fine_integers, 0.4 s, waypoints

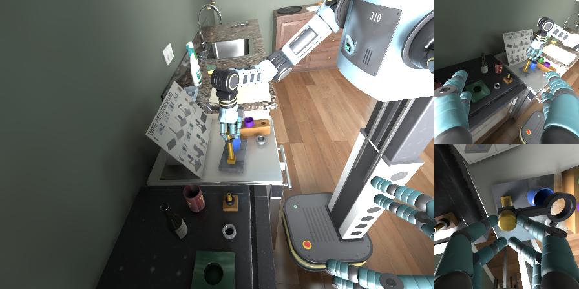R 490 -6 184, 0 0 -100, -37 -93 0, 24, tips 19 -19 131, 19 21 131, -19 10 128, -19 -7 128. L 323 467 400, 64 -68 -36, -69 -71 11, 112, tips 19 66 131, 19 -66 131, -19 -66 131, -19 66 131. Base. Camera 470 578 677, 11 -73 -67, -99 -1 -15
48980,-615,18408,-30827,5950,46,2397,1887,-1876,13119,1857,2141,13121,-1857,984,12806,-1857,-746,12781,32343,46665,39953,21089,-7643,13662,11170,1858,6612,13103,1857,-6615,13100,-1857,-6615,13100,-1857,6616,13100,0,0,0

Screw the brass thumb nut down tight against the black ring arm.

48942,-558,18397,-30768,6264,4,3730,1885,-2494,13128,1857,2769,13126,-1857,2182,13068,-1857,-2197,13054,32336,46592,39974,21092,-7661,13672,11170,1858,6612,13103,1857,-6616,13100,-1857,-6616,13100,-1857,6616,13100,22,45,1
